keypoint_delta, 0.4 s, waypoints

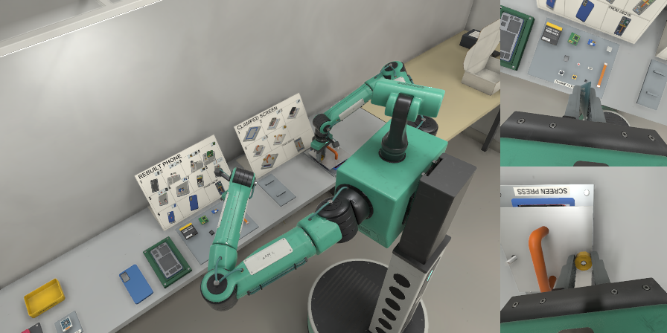R 222 1312 1331, 0 100 -1, -71 0 -71, 25. L -176 1121 924, -29 91 29, 71 0 71, 11. Base. Camera 1357, -7 71 70, 100 9 0

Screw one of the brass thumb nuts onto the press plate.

R500500500489499467513500535 L500499500497501497503501503 B500500500
